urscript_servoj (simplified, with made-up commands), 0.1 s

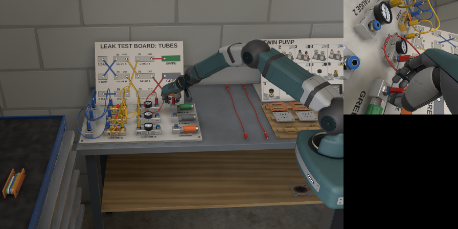R joints 53 67 61 5 -45, 515 -627 867, -17 -49 -86, 95 -32 -1, 19, tips 15 29 124, 24 64 125, 5 63 126. Torso joints 661. Base. Camera 632 1034 1797, -6 -85 -52, -100 7 0
servoj([0.9256, 1.1680, 1.0658, 0.0947, -0.7905])
rq_move(203)
set_thumb([0.015, 0.029, 0.124])
set_index([0.024, 0.064, 0.125])
set_middle([0.005, 0.063, 0.126])
set_torso([0.661])
set_base([0.000, 0.000, 0.0000])

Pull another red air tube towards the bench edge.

rq_move(209)
set_thumb([0.015, 0.030, 0.124])
set_index([0.023, 0.063, 0.126])
set_middle([0.006, 0.063, 0.126])
set_base([0.000, 0.000, 0.0001])
